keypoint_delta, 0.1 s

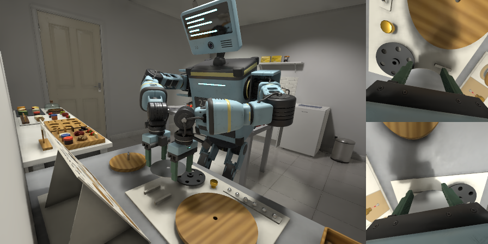R -94 337 659, 0 100 0, 64 0 77, 71. L 13 337 569, -1 100 0, -64 0 -77, 71. Base. Camera 1237, 1 25 97, 100 -5 0

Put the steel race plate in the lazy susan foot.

R504497498508500498502501490 L496498506498501509494500500 B501470483
